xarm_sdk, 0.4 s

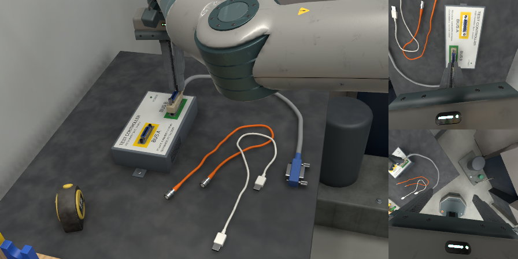R 672 88 387, 0 0 -100, 0 -100 0, 128. L 754 443 98, 0 0 -100, 57 82 0, 7. Camera 47 727 622, 69 -31 -65, -47 -88 -8
right.set_servo_cartesian([672.4, 88.3, 387.3, 179.9, 0.1, 0.0])
right.set_gripper_position(850)
left.set_servo_cartesian([753.8, 443.0, 98.4, 179.8, 0.2, 145.3])
left.set_gripper_position(45)

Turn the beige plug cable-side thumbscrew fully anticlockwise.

right.set_servo_cartesian([672.4, 88.0, 387.4, 179.9, 0.1, 0.0])
left.set_servo_cartesian([753.4, 442.0, 98.8, 180.1, 0.1, 145.3])
left.set_gripper_position(118)
